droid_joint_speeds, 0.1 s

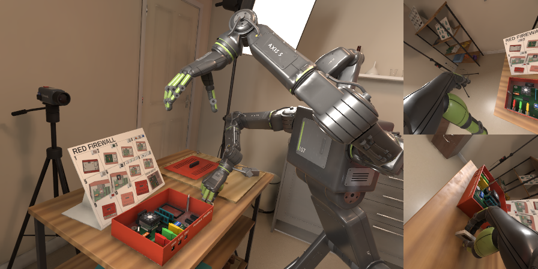R joints 67 60 -103 126 20 -47 48, 401 -169 34, 17 -12 -98, 74 67 4, 18, tips 15 30 124, 24 63 125, 6 64 126, -10 40 64, -22 39 59. L joints 111 23 -69 72 71 -98 45, 578 120 478, 0 0 -100, -100 0 0, 96, tips 15 12 123, 21 -106 124, 4 -106 125, -13 -107 122, -28 -104 102. Torso joints 441. Base. Camera 708 723 568, -25 -93 -25, -97 23 11

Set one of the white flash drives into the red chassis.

[0.18, 0.01, -0.07, -0.12, 0.52, 0.24, -0.29, 0.81, 0.000, 0.000, 0.000, 0.000, 0.000, 0.000, 0.000, 0.000, 0.000, 0.000, 0.000, 0.011, 0.000, 0.000, 0.000, 0.00, 0.00, 0.00, 0.00, 0.00, 0.00, 0.00, 0.00, 0.000, 0.000, 0.000, 0.000, 0.000, 0.000, 0.000, 0.000, 0.000, 0.000, 0.000, 0.000, 0.000, 0.000, 0.000, 0.000, 0.000, 0.000, 0.00]
